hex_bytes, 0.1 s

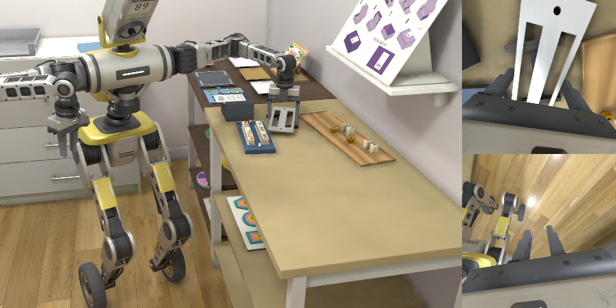R -473 689 1419, -11 99 7, -49 0 -87, 30. L 206 766 1888, 0 100 0, 99 0 -16, 91. Base. Camera 792, 0 44 90, 100 -1 0

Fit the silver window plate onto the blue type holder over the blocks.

800800800800800800BA77E080579A8028007F3459800800800
